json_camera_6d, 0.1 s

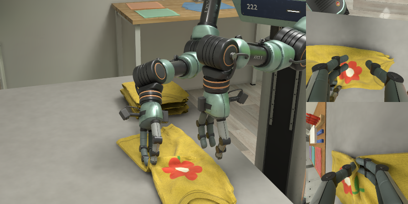R -2 144 1078, 3 93 -37, -32 36 88, 0, tips 0 -9 145, 12 5 146, -12 6 146. L 145 107 1034, 2 92 39, 32 36 -88, 40, tips 0 29 145, 12 -28 147, -12 -28 146. Base. Camera 1379, -1 -92 -39
{"right": {"position": [-0.002, 0.144, 1.078], "rotation": [-0.946, -0.094, -0.309, -0.321, 0.360, 0.876], "gripper": 0.000, "thumb": [0.000, -0.009, 0.145], "index": [0.012, 0.005, 0.146], "middle": [-0.012, 0.006, 0.146]}, "left": {"position": [0.145, 0.107, 1.034], "rotation": [0.947, -0.138, 0.291, 0.322, 0.361, -0.875], "gripper": 0.040, "thumb": [0.000, 0.029, 0.145], "index": [0.012, -0.028, 0.147], "middle": [-0.012, -0.028, 0.146]}, "base": [0.000, 0.000, 0.000]}

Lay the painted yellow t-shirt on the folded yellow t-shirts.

{"right": {"position": [0.001, 0.150, 1.065], "rotation": [-0.947, -0.095, -0.308, -0.321, 0.361, 0.876], "gripper": 0.000, "thumb": [0.000, 0.017, 0.128], "index": [0.012, -0.015, 0.135], "middle": [-0.012, -0.013, 0.136]}, "left": {"position": [0.145, 0.107, 1.034], "rotation": [0.947, -0.139, 0.291, 0.322, 0.361, -0.875], "gripper": 0.040, "thumb": [0.000, 0.029, 0.145], "index": [0.012, -0.028, 0.146], "middle": [-0.012, -0.028, 0.146]}, "base": [-0.009, -0.011, 0.001]}
